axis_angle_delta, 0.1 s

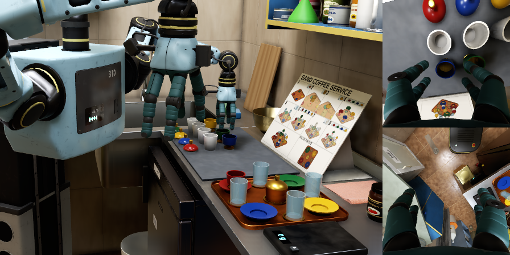R 423 -265 334, 0 0 -100, 0 100 0, 112, tips 19 -66 131, 19 66 131, -19 66 131, -19 -66 131. L 241 610 101, 1 -1 -100, -43 90 -1, 63, tips 19 40 131, 19 -40 131, -19 -40 132, -19 40 131. Base. Camera 709 -939 526, -35 90 -27, 93 37 3

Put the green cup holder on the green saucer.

right position: 0.0 0.0 0.0; thumb: 0.0 0.0 0.0; index: 0.0 0.0 0.0; middle: 0.0 0.0 0.0; ring: 0.0 0.0 0.0
left position: -2.3 5.6 -0.9; rotation: 0.09 0.06 0.99 6.5; gripper: 6.4; index: 0.0 0.0 0.0; middle: 0.0 0.0 0.0; ring: 0.0 0.0 0.0
base: 0.0 0.0 0.0
